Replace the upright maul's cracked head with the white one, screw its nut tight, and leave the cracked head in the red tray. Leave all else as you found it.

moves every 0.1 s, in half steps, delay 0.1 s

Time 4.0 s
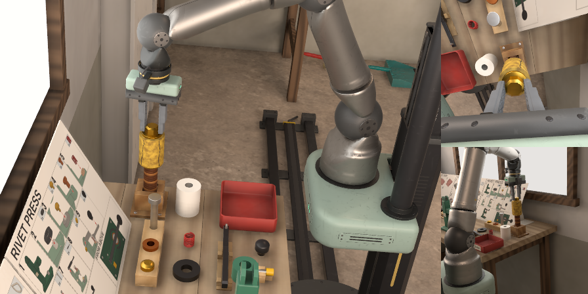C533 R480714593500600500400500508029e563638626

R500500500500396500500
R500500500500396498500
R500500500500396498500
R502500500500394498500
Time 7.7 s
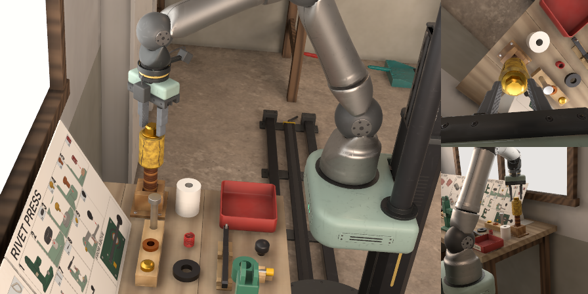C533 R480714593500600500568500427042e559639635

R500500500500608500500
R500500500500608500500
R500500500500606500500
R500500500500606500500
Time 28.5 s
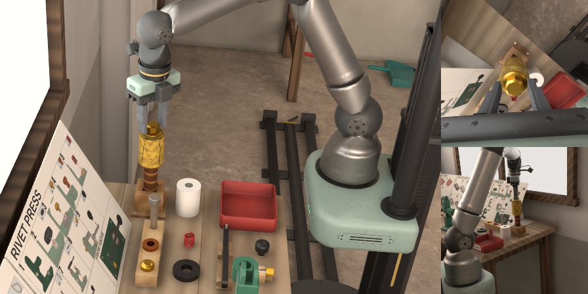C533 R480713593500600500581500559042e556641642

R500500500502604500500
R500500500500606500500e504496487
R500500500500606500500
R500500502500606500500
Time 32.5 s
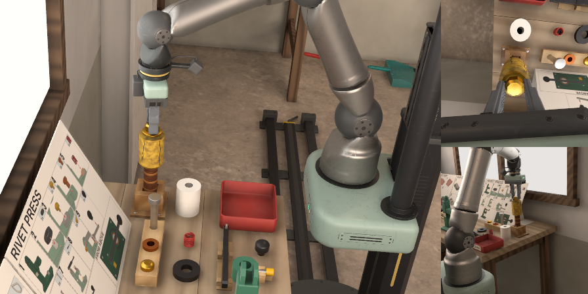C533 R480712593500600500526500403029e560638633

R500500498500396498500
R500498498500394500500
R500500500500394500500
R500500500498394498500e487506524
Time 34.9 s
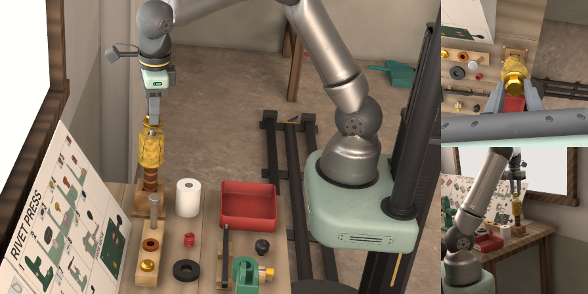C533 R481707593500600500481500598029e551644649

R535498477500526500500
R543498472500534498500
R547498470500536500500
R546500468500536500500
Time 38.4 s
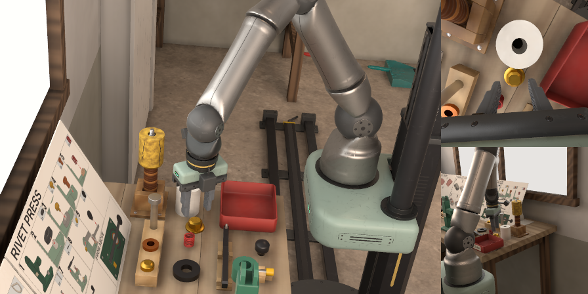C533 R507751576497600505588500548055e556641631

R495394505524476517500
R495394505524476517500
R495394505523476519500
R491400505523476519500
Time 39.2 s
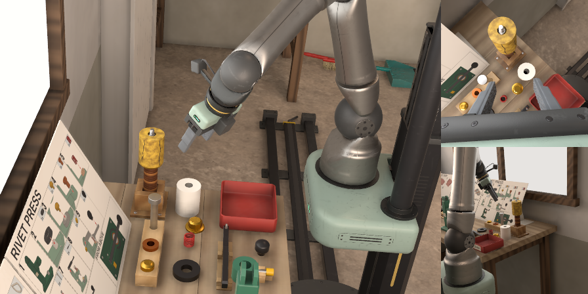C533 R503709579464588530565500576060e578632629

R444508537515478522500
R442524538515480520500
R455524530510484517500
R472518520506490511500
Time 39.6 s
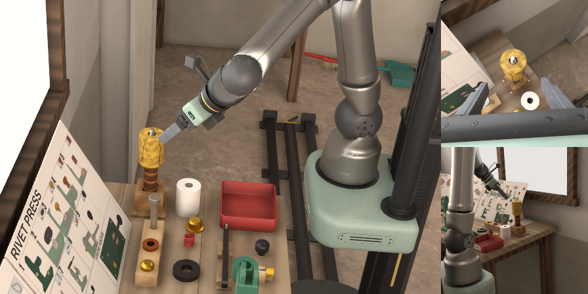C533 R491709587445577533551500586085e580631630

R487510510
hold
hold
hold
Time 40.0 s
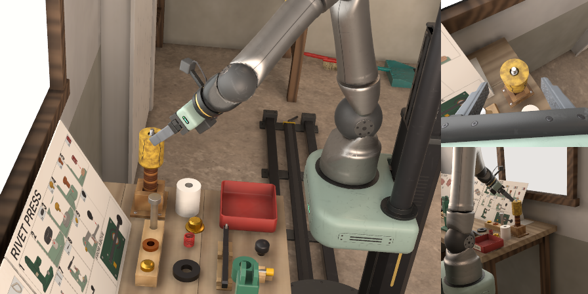C533 R487712589440573532547500588085e579631630

R495508505500498500487
R487516508
R475530513500500500500
R466540519
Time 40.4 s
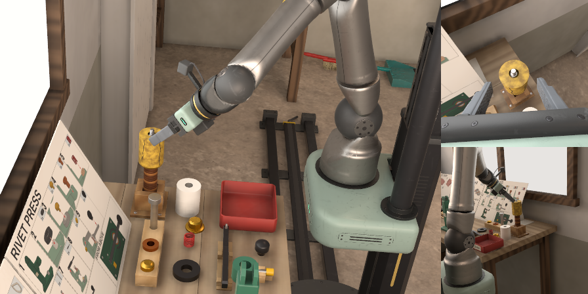C533 R485714591439573532546500589072e578632631

R462546521e454514506
R464542519
R474532514
R483520508
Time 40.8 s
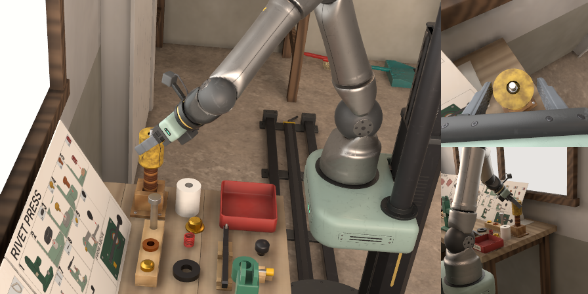C533 R477724595440573532547500588072e569634631

R493510505
hold
hold
R500500500500500500460
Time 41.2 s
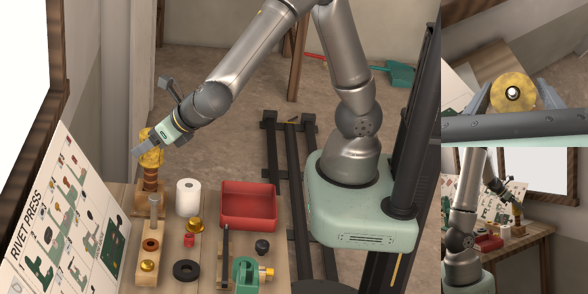C533 R476726596439573532546500589072e566636631

R500500500500500500460
R500500500500500500460
R500500500500500500490
R500500500500500500490
R500500500500500500490
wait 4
R500488500500502500500
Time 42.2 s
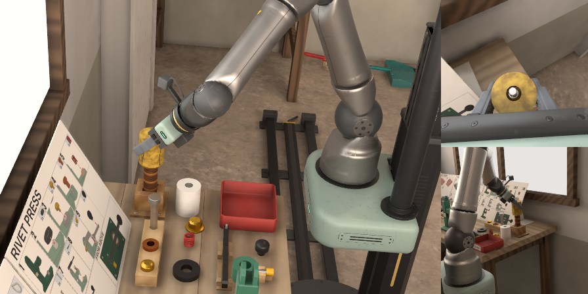C533 R476726596439573532546500589053e566636631

R500472500
R500446500500504500500
R500424502500506500500
R502406502500508500500
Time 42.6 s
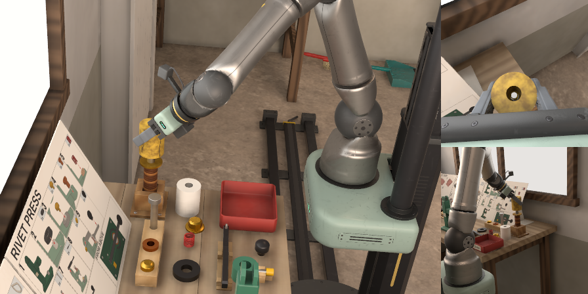C533 R476717596440573533549500587053e569634632

R508402501500508500500
R536420499500508500500
R568450499500510500500
R591484498502510502500
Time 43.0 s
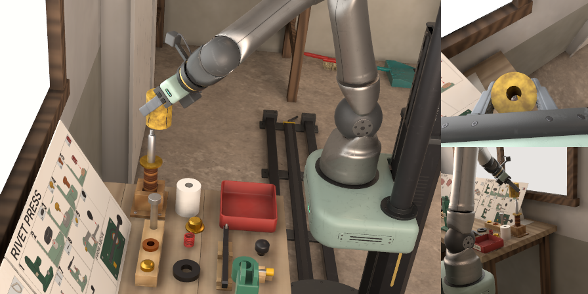C533 R481699596443573536554500584053e578631632

R596514498502508500500
R593538498500508500500
R587558499500510500500
R579572500500510498500
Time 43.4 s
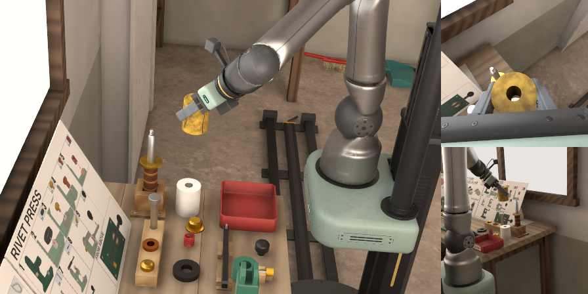C533 R502703596444572540559501581053e593628632

R570578499500508498500
R566580499500508498500
R564582498500508498500
R562584498500508500500
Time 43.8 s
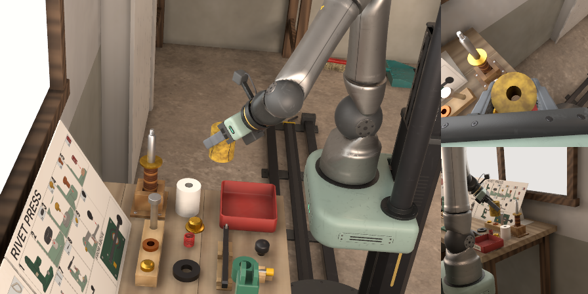C533 R517721595447573544564500577053e594628631

R562582498500508500500
R558576499500508498500
R550566500500506498500
R536546499500504500500
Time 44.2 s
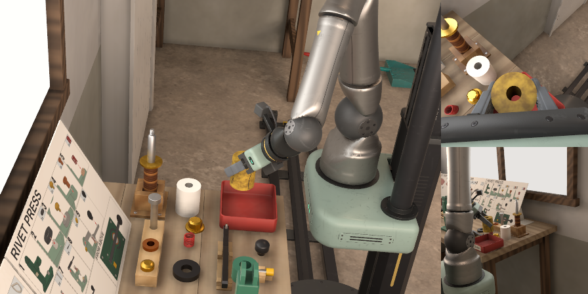C533 R530738595450573547569500573053e584630627

R524528501
R510512501
R502504500500502498500
hold
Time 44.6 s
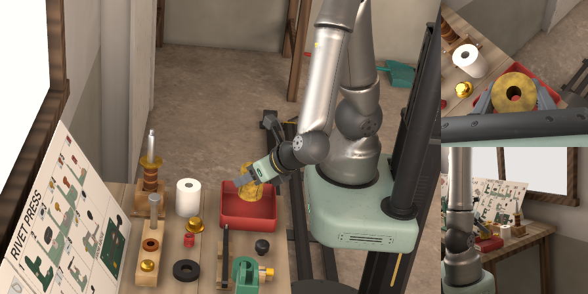C533 R535744595451573548570500572053e579632624

R500500500500500500500
hold
R500500500
R500512500e480506499
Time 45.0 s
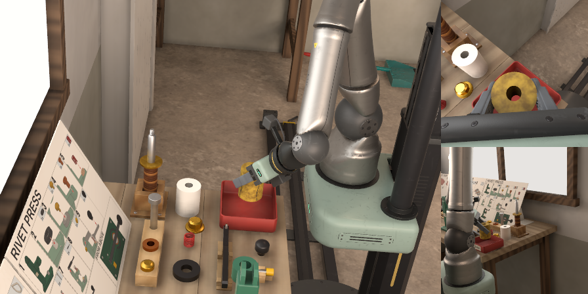C533 R535744595451573548570500571053e579632624

R500528500
R500542500
R502548498
R500542498
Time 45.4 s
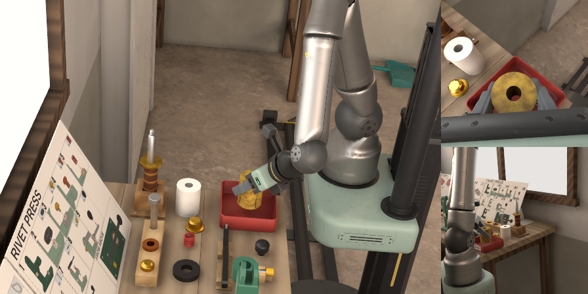C533 R535751595451573548570500571053e572635621

R500528500
R500514500
R500506500500500500519
hold
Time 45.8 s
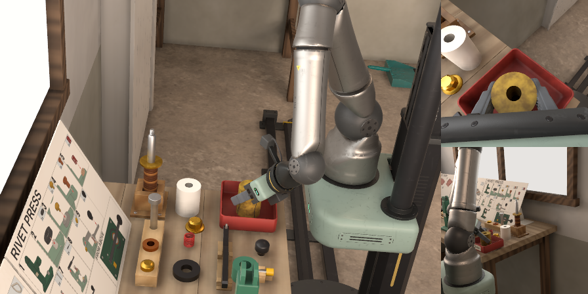C533 R534756595451573548570500572054e565638617

hold
hold
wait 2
R502490498500498500500
R503476496500496500500
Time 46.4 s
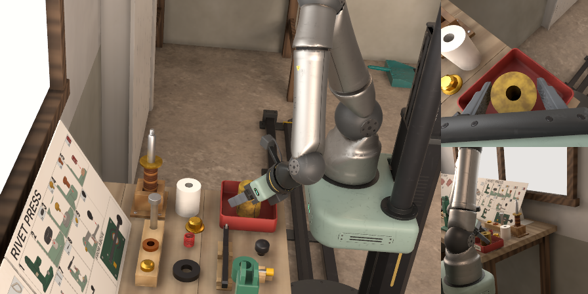C533 R535756595451573548570500572072e565638617

R507452493500492500500
R504432487500488500500
R486426484500482502500
R457434481502476502513
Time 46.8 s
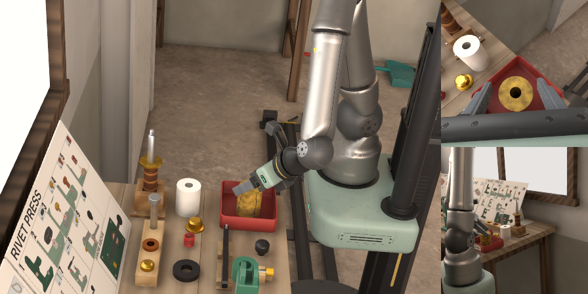C533 R535744593447573544564500577072e576633623

R427460483502474502500
R409488485502476504500
R412516487502476504500
R428532489500476502500
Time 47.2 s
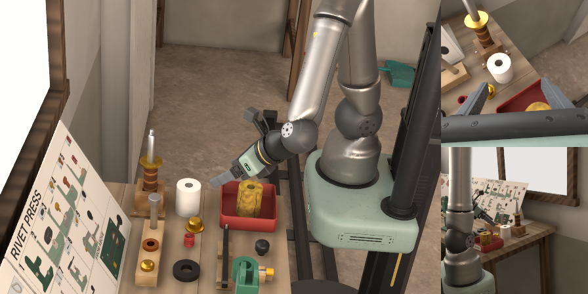C533 R519738589439571535549500587085e582631627

R453532492498482502500
R473524495500490502500
R490514497
hold
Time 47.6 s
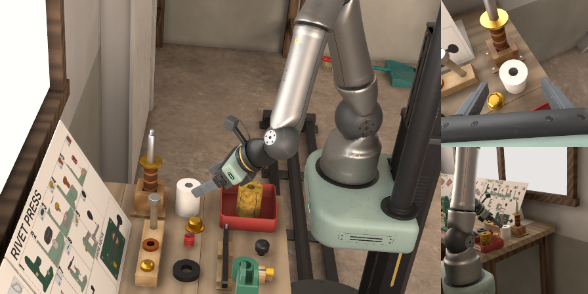C533 R510743588435570528539499592085e573634626

hold
R494508503498498500487
R487516506
R475530513500500500500
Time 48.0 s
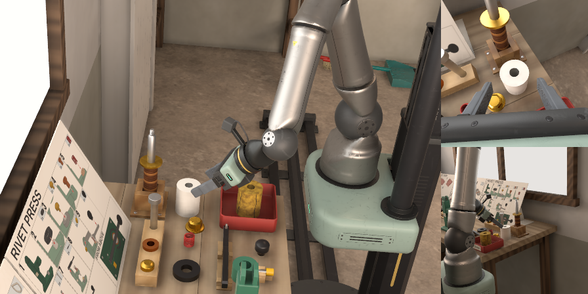C533 R509745588434570527538500592072e571634626

R464540515
R460544517
R464540517
R471530512
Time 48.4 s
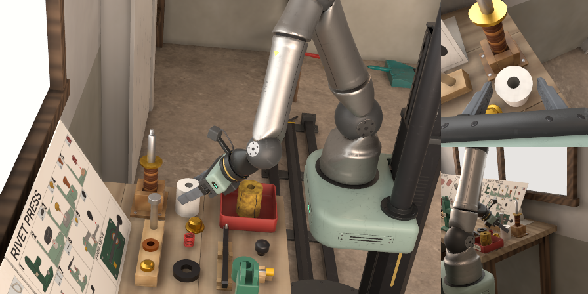C533 R502752591434570527539500592072e562638625

R481520507
R492508503
hold
R500500500
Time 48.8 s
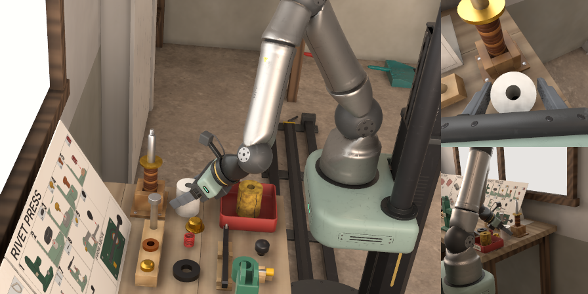C533 R498757593434570527538500592072e557641624

R500500500500500500460
R500500500500500500460
R500500500500500500460
R500500500500500500490
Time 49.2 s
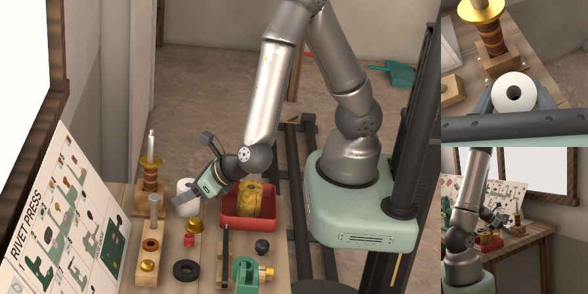C533 R498757593434570527538500592054e557641624

R500500500500500500490
R500500500500500500490
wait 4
R500486500
R500468498500496500500
R500442498500492500500
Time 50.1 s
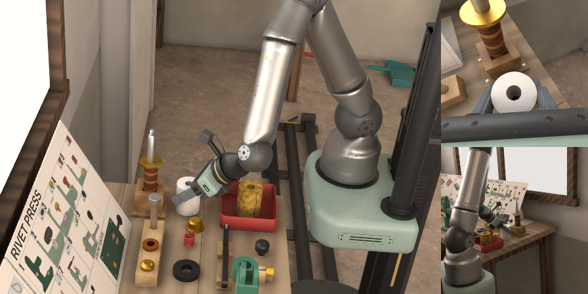C533 R498755593434570527538500593054e558641625

R500416498500490500500
R500398498500490500500
R500392498500488500500
R500390498500486500500
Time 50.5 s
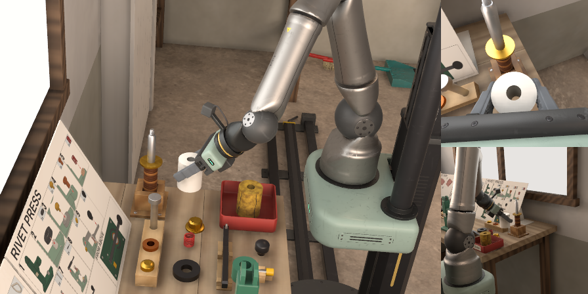C533 R498736592433570522531500595054e574633630

R500388498500486500500
R498390496500486500500
R492394497500486500500
R466412502500486500500
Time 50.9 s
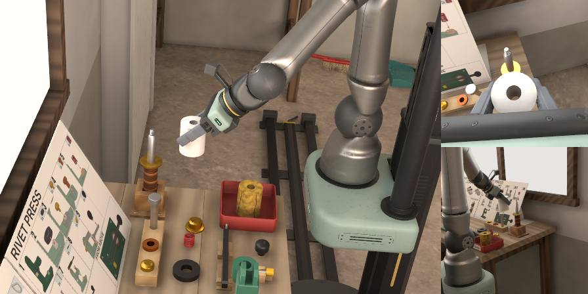C533 R497712592431571514520500598054e598628633

R434440504500484500500
R414472507500486500500
R414494509500488502500
R434504506500492502500
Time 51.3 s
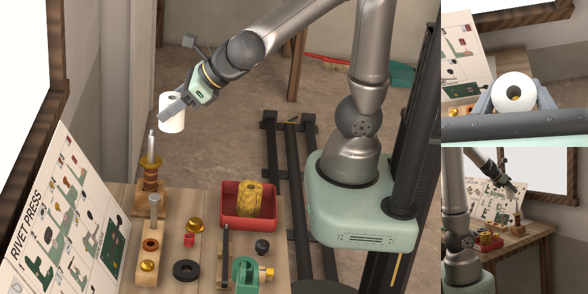C533 R483701593430571507510500599054e598628634

R458504503500496502500
R482500500
R496500501500498500500
hold
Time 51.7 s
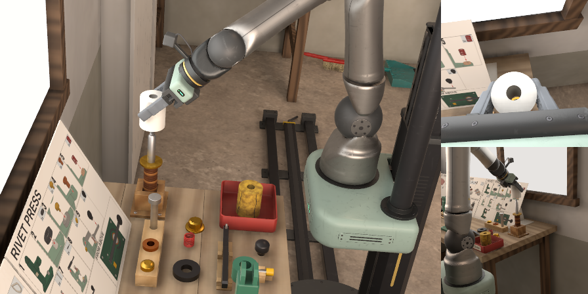C533 R475702594429570505507500600054e589629635

hold
R500512500
R500522498
R500534498
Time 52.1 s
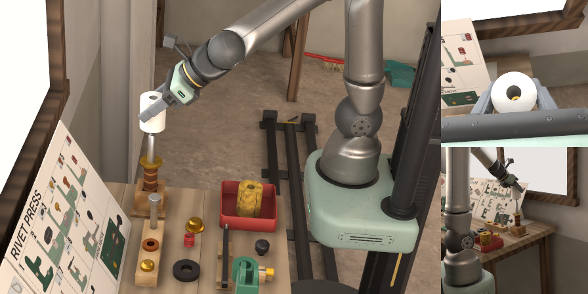C533 R475703594429570504506500600054e589629635

R502542500
R500554500
R500564500
R500564500
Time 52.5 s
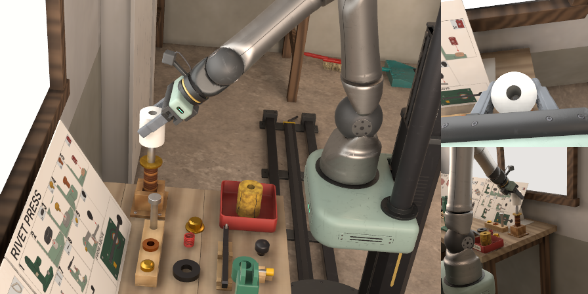C533 R475714593429570504506500600054e585630634

R502556500
R500542500
R500526500
R502512500
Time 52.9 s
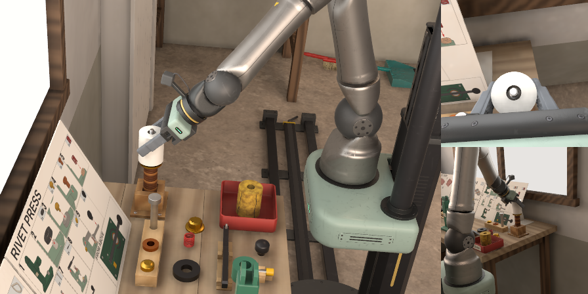C533 R475725593429570505506500600054e578631633

hold
hold
hold
R500502500500500500525
hold
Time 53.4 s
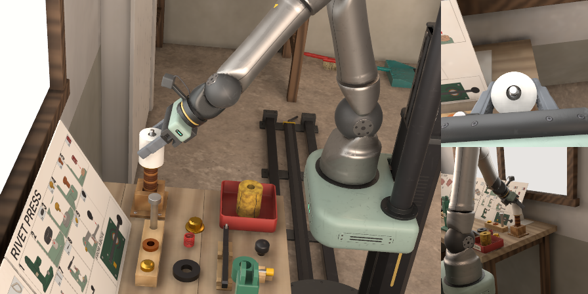C533 R475726593429570505506500600054e577632633

hold
hold
R500498500
R508490499
R518480500
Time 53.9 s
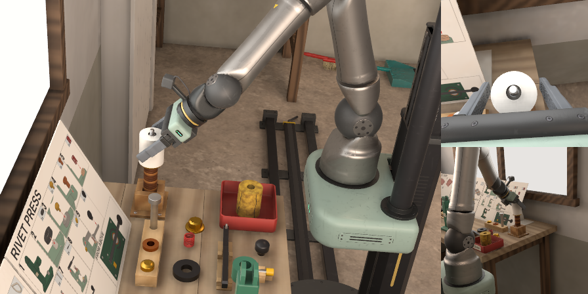C533 R475726593429570505506500600079e577632633

R536464497
R552454493500504498500
R559464486499512492500
R556486479498522484480
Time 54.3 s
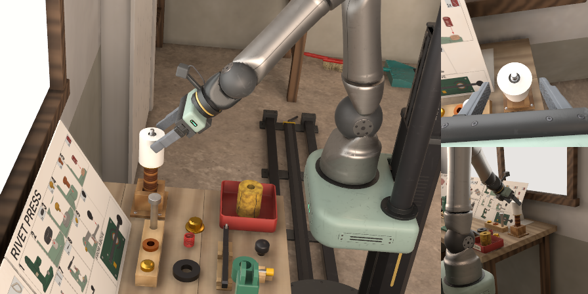C533 R484718592430571506509500600079e587629633

R547506472497526478500
R540518469495528476500
R534522469495530478500
R534522469493528479500
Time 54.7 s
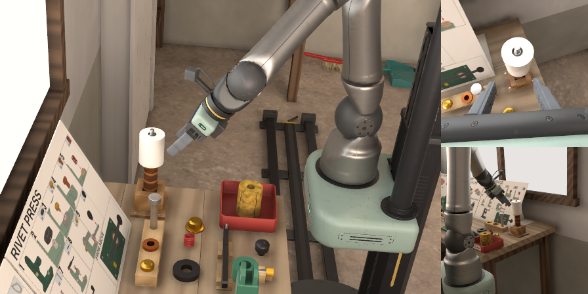C533 R494719586444581516528500596059e587629632

R533524474491528479500e455512494
R529528478491530479500
R523532479490530481500
R523534479490528481500
